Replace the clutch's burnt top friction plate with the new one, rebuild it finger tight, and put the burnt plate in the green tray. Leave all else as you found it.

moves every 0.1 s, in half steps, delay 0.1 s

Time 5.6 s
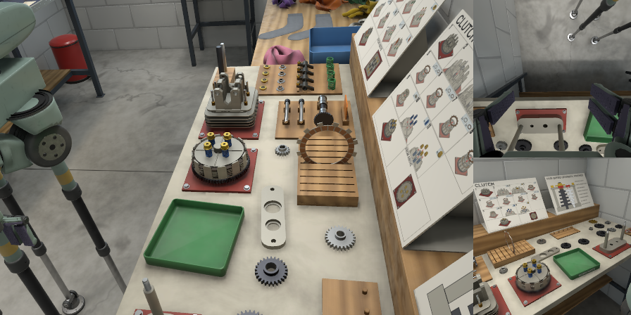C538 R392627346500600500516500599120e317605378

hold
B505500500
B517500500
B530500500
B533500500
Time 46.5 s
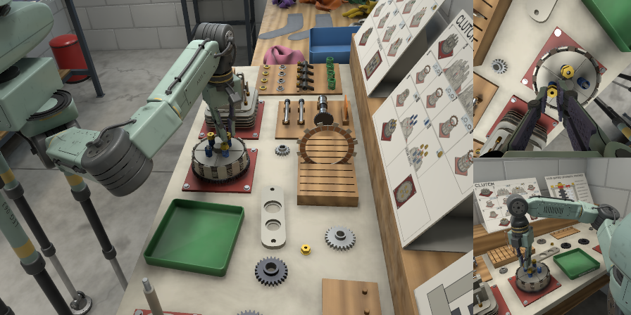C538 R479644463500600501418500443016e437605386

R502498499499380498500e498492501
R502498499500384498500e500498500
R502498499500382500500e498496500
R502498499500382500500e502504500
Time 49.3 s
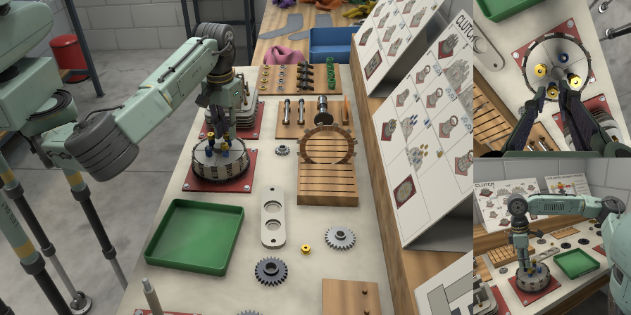C538 R479644463500600500425500567023e432596387

R500500500500616500500e504508499
R500500500500618500500e502502500
R500500500500616500500e502504500
R500498500500618500500e498498500
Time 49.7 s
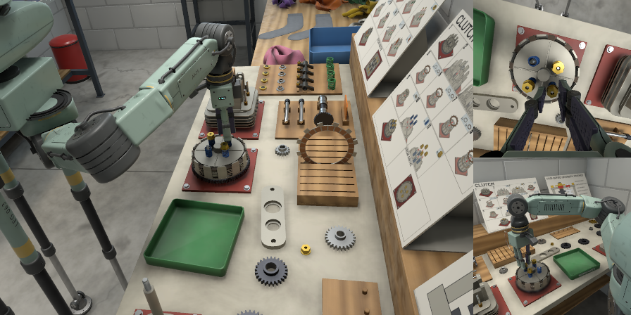C538 R479644463500600500503500600023e433596387

R500500500500616500500e500500500
R500500498500618500500e500500500
R500500500500608500477e500502498
R500500500500568500500
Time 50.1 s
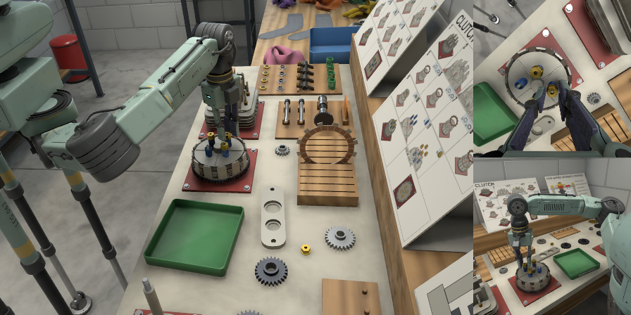C538 R479644463500600500584500554023e433596387

R500500500500526500500
hold
hold
hold
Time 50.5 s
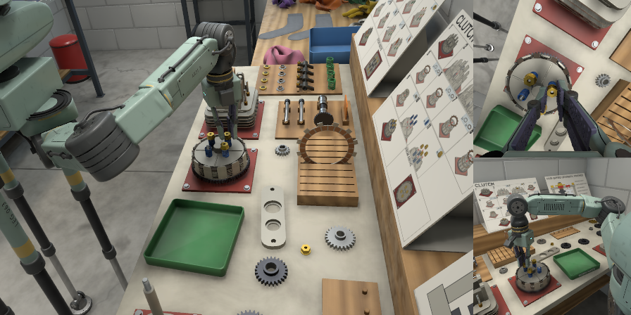C538 R479644463500600500594500535016e432596387

R500500500500490500500
R500500500500450500500
R500500500500408500500
R500500500500388500500e523548498
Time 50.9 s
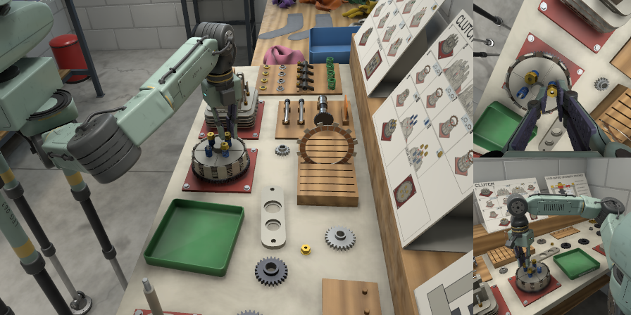C538 R479644463500600500587500549016e434598386

R500500500500380500500e513526499
R500500500500380500500e504512499
R500500500500380500500e496496499
R500500500500378500500e502504500
